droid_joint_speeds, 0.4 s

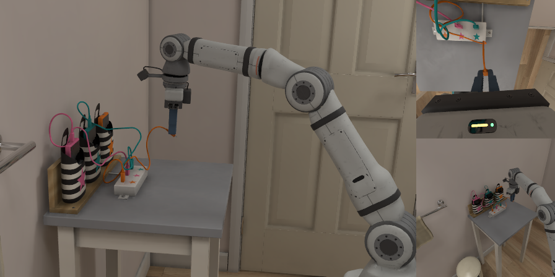R joints 6 30 56 -1 91 -29, 666 -68 992, 5 -2 -100, 39 -92 3, 11. Torso joints 252. Base. Camera 48 1290 1409, 34 -90 -28, -93 -36 3

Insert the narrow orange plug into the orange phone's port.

[0.10, 0.11, -0.31, 0.33, -0.40, -0.01, 1.00, 0.000, 0.000, 0.000, 0.000]
